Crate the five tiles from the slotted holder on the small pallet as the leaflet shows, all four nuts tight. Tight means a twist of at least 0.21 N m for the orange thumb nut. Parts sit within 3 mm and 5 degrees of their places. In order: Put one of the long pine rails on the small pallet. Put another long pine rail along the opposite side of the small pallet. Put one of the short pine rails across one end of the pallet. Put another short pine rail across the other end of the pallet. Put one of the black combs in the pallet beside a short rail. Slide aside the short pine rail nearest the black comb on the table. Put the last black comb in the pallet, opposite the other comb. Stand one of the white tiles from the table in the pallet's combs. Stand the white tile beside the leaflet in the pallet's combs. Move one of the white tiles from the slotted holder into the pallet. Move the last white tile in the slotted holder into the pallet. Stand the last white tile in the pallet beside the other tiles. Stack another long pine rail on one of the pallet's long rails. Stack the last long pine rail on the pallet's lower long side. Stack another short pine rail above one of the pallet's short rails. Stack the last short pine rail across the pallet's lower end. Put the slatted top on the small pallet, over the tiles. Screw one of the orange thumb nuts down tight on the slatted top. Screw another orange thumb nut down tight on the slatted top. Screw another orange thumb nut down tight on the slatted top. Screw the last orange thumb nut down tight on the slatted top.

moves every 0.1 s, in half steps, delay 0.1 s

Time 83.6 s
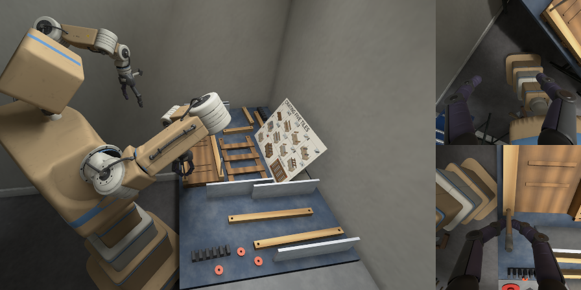C542 R467674396500600500599500515003t500490646i500510647e497572364 L397629477500600500579500439100t500559646i500442647e342551467

R498476499
hold
hold
hold
R499488497
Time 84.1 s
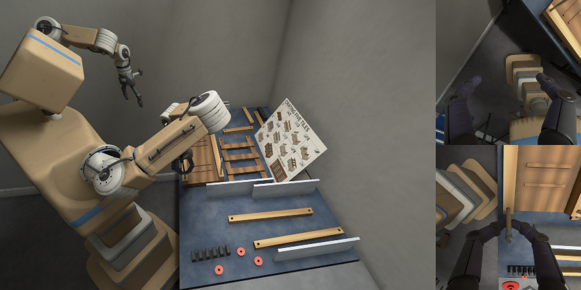C542 R467671396500600500599500515003t500490646i500510647e496570363 L397629477500600500579500439100t500559646i500442647e342551467

R499478497
R496462498
R496448498
R498432499
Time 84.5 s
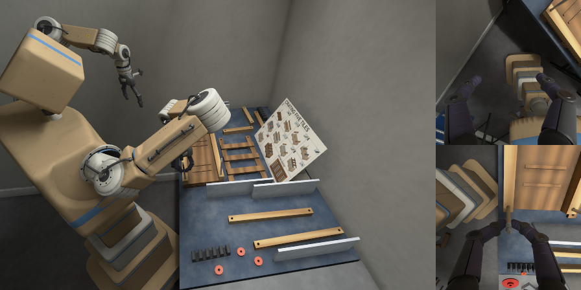C542 R467665396500600500599500515003t500490646i500510647e495566359 L397629477500600500579500439100t500559646i500442647e342551467

R498426499e483456468
R498436499
R498450499
R498472499
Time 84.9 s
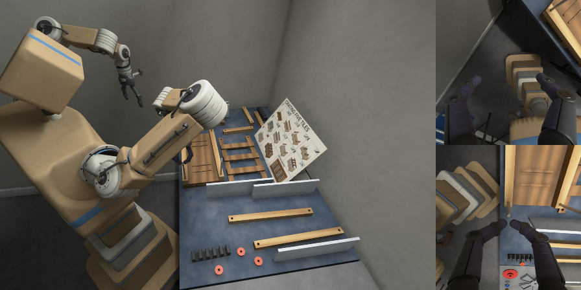C542 R467652396500600500599500515003t500490646i500510647e493559353 L397629477500600500579500439100t500559646i500442647e342551467

R498488499
hold
hold
B500500501
B504498507
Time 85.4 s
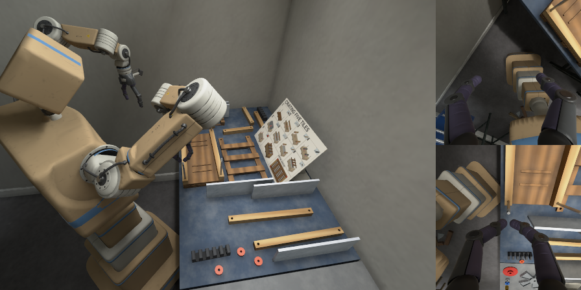C542 R467651396500600500599500515003t500490646i500510647e492558353 L397629477500600500579500439100t500559646i500442647e342551467

B511496518
B520493531
B527490543
B534488554
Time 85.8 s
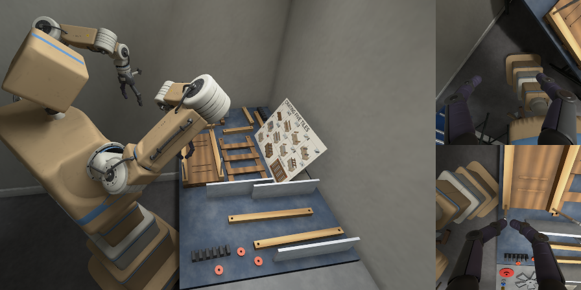C542 R470651405500600500598500521003t500490646i500510647e500558366 L395629482500600500583500444100t500559646i500442647e342551468

B540486564
B543485569
B545485572
B545485572
